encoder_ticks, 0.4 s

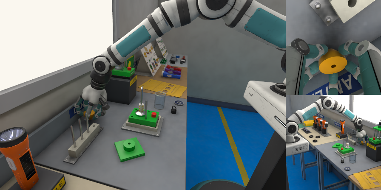R joints 0 59 69 1 32 4, 814 -2 38, 34 0 -94, 94 -9 34, 44, tips 0 -29 146, 27 -9 147, 18 24 146, -19 25 146, -29 -10 147. Torso joints 657. Camera 492 548 428, 13 -89 -43, -98 -17 5
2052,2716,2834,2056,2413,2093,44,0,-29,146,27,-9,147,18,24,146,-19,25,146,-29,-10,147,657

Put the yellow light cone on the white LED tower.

2055,2584,2945,2052,2434,2100,29,0,-26,145,20,-7,145,14,20,144,-14,19,144,-23,-8,144,657
